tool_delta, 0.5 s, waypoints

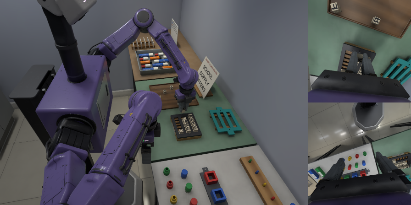R -22 583 388, 0 100 0, -3 0 100, 94. L 161 734 736, 0 100 1, 95 0 30, 17. Base. Camera 819, 1 69 73, 100 -1 0

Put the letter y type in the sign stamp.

R500500500 L484498511500499517494 B500500500
